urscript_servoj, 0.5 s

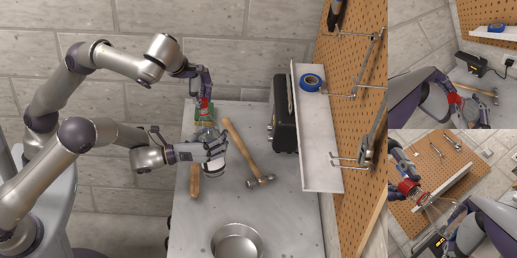R joints -39 51 104 25 -71 46, 624 113 164, 66 75 -2, 72 -63 29, 34, tips 13 17 135, 24 71 138, 6 63 137, -14 72 133. L joints -38 38 52 -48 97 107, 570 110 293, 20 -21 -96, -33 -93 14, 24, tips 16 -34 136, 25 -74 137, 6 -75 137, -14 -71 134. Camera 643 -985 1313, -6 69 -72, 100 9 0
servoj([-0.6777, 0.8889, 1.8174, 0.4383, -1.2458, 0.7989]) # right
rq_move(173) # right
set_thumb([0.013, 0.017, 0.135]) # right
set_index([0.024, 0.071, 0.138]) # right
set_middle([0.006, 0.063, 0.137]) # right
set_ring([-0.014, 0.072, 0.133]) # right
servoj([-0.6638, 0.6684, 0.9039, -0.8416, 1.6909, 1.8704]) # left
rq_move(196) # left
set_thumb([0.016, -0.034, 0.136]) # left
set_index([0.025, -0.074, 0.137]) # left
set_middle([0.006, -0.075, 0.137]) # left
set_ring([-0.014, -0.071, 0.134]) # left

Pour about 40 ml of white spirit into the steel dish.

servoj([-0.6795, 0.8833, 1.8174, 0.4448, -1.2347, 0.7868]) # right
rq_move(210) # right
set_thumb([0.018, 0.040, 0.133]) # right
set_index([0.023, 0.056, 0.134]) # right
set_middle([0.005, 0.058, 0.135]) # right
servoj([-0.6639, 0.6633, 0.9243, -0.8390, 1.6798, 1.8822]) # left
rq_move(232) # left
set_thumb([0.024, -0.082, 0.109]) # left
set_index([0.022, -0.041, 0.123]) # left
set_middle([0.005, -0.056, 0.129]) # left
